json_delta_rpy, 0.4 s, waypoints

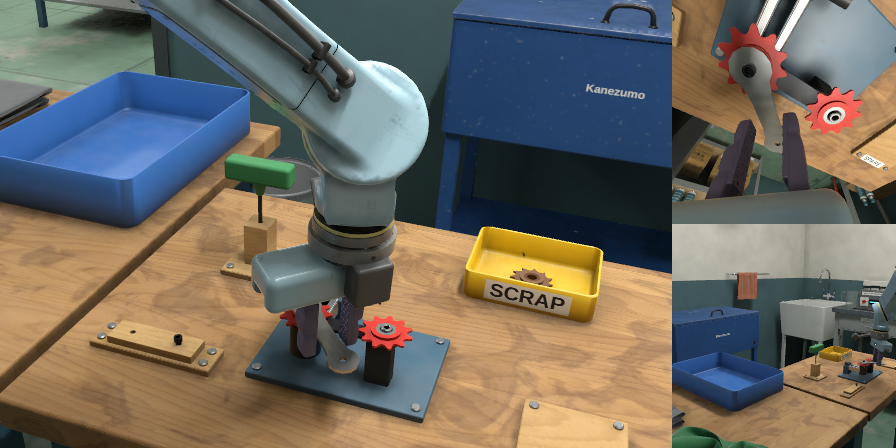R 493 -283 876, 5 5 -100, 72 -70 0, 28. Camera -14 -439 1272, 83 27 -48, 33 -94 4

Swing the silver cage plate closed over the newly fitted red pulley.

{"arm": {"position": {"x": -2.4, "y": 1.6, "z": -0.3}}}
